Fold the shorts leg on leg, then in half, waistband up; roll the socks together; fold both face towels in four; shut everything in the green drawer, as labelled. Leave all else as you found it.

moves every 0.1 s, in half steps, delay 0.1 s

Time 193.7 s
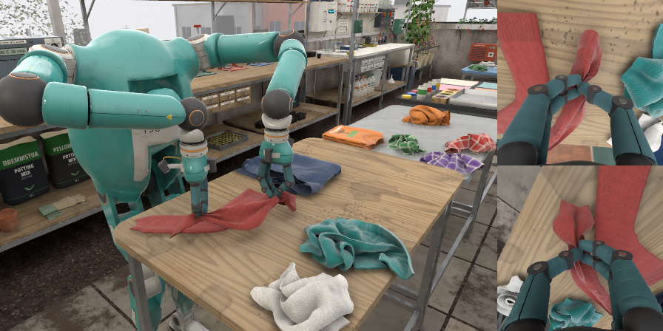C523 R468608438500600500496500600000t500495642i512506644m488507645e402534407 L514608462500600500580500440000t500505642i512493645m488493645e531523530

R482500515e494492497 L484498513
R484500513 L486500511
R487498510 L489500511e500490503
R494498506 L493498507
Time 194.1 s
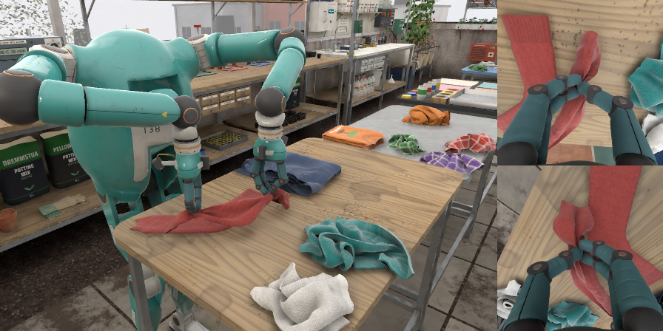C523 R465608440500600500496500600000t500495642i512506644m488507645e401533407 L511608464500600500580500440000t500505642i512493645m488493645e531521531

hold
hold
hold
hold
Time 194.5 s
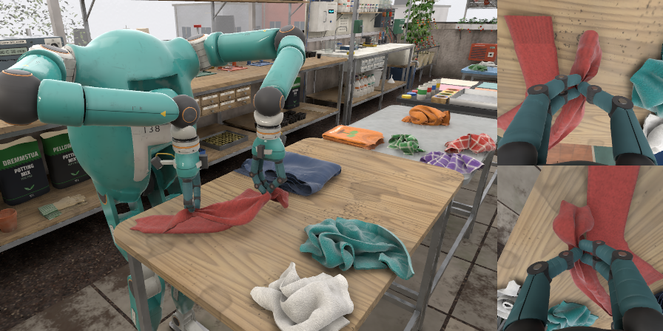C523 R465608441500600500496500600000t500495642i512506644m488507645e401533407 L511608465500600500580500440000t500505642i512493645m488493645e531520531

hold
hold
hold
R494500503499500501500 L497500503501500499500
R489500508499500504500 L493500507
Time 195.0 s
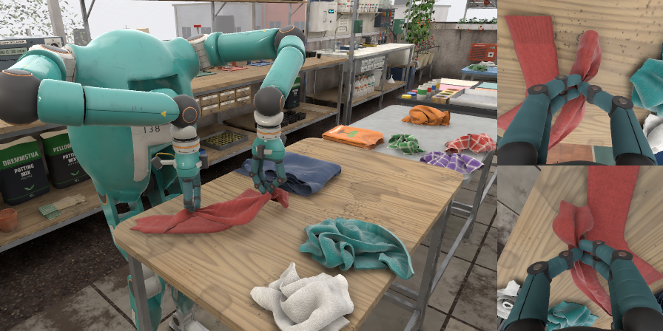C523 R464608441500600500496500600000t500495642i512506644m488507645e401533407 L511608465500600500580500440000t500505642i512493645m488493645e531520531

R484500510 L489500508501500499500
R484502510500500506500 L487502510503498497500
R483502511500500506500 L486502511
R480500514501500507500 L484502516504500499500
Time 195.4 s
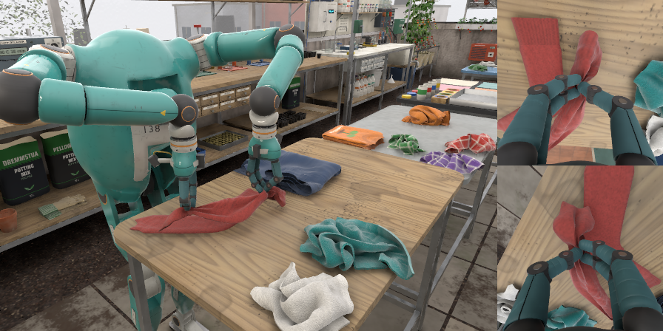C523 R461608443496600500496500600000t500495642i512506644m488507645e401533407 L508608467502600502580500441000t500505642i512493645m488493645e531519531

R477500517500500508500 L483500517504500499500
R476502518499500510500 L480502517506500497500
R474502520500502511500 L480502517504500496500
R473502521500502511500 L479502518504500496500
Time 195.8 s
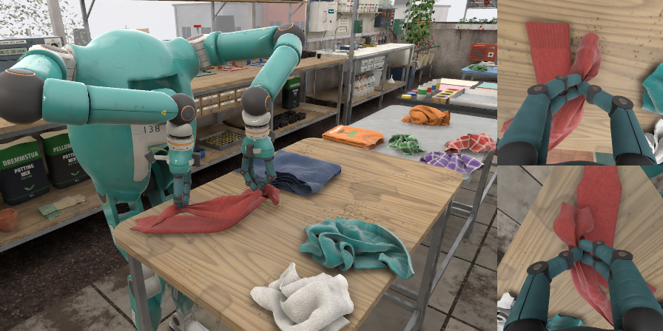C523 R456608447489599500497500600000t500495642i512506644m488507645e402533407 L504608471504600505580500440000t500505642i512493645m488493645e530518530

R473502521500500511500m500484493 L479504518507498496500
R474502520500500514500 L476506518507498496500
R477502517500502514500 L479506515507500496500
R480502517500502514500 L483506517507500496500
